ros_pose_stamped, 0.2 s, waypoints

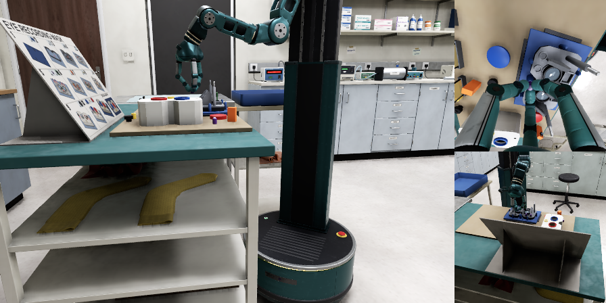R 402 -311 958, -1 4 -100, -35 94 4, 6, tips 0 -12 152, 10 6 152, -10 6 152. Base. Camera 1328 317 1014, -86 -45 -26, -46 89 -1
pose: {position: {x: 0.4025, y: -0.3105, z: 0.9583}, orientation: {x: 0.177, y: -0.984, z: -0.019, w: 0.003}}
gripper: {position: 0.0062}
thumb: {thumb_x: 0.0000, thumb_y: -0.0116, thumb_z: 0.1516}
index: {index_x: 0.0098, index_y: 0.0056, index_z: 0.1517}
middle: {middle_x: -0.0098, middle_y: 0.0056, middle_z: 0.1518}
base: {forward: 0.0000, left: 0.0000, turn_left: 0.000}

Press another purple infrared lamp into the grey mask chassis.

pose: {position: {x: 0.3514, y: -0.3280, z: 0.9435}, orientation: {x: 0.087, y: -0.996, z: -0.028, w: 0.015}}
gripper: {position: 0.0000}
thumb: {thumb_x: 0.0000, thumb_y: 0.0013, thumb_z: 0.1447}
index: {index_x: -0.0070, index_y: -0.0042, index_z: 0.1409}
middle: {middle_x: 0.0072, middle_y: -0.0038, middle_z: 0.1403}
base: {forward: -0.0006, left: 0.0000, turn_left: 0.000}
